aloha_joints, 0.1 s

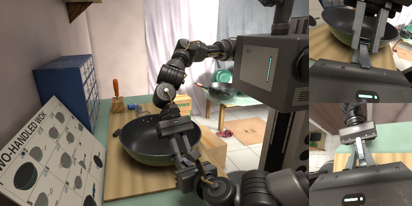R joints 97 -19 -115 51 -26 35 -96, 541 272 105, -14 66 -74, 98 20 0, 24. L joints 75 60 -110 92 4 43 -115, 546 247 63, 19 -95 -24, -98 -20 0, 7. Torso joints 594. Base. Camera 695 733 475, -14 -92 -36, -98 17 -5
[1.317, 1.050, -1.911, 1.606, 0.075, 0.744, -2.016, 0.06, 1.684, -0.340, -2.008, 0.896, -0.456, 0.611, -1.677, 0.22, 0.594, 0.000, 0.000, 0.000]

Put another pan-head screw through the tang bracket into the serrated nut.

[1.317, 1.049, -1.911, 1.607, 0.074, 0.741, -2.016, 0.00, 1.697, -0.320, -2.000, 0.922, -0.459, 0.608, -1.675, 0.22, 0.595, 0.000, 0.000, 0.000]
